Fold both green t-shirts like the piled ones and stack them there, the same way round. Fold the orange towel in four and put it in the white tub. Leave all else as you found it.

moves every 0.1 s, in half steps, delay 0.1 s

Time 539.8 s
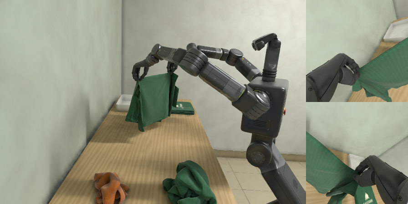C516 R534566660484598510416481551000t516544622i518559626m504556625r487551622l472553609e642534651 L484566591483598511581520445000t515455621i520440625m505442625r487447622l472446610e546526501

hold
hold
hold
hold
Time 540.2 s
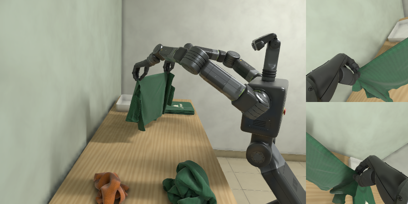C516 R530566664482598509413480545000t516544622i518559626m504556625r487551622l472553609e639536651 L484566592482598510584521450000t515455621i520440625m505442625r487447622l472446610e547525502

hold
hold
R501498496 L501500498
hold
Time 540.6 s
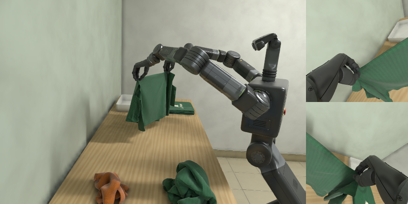C516 R530566663482598509413479545000t516544622i518559626m504556625r487551622l472553609e639536651 L484566592482598510584521450000t515455621i520440625m505442625r487447622l472446610e547525502

R501496496 L501498496
hold
hold
hold
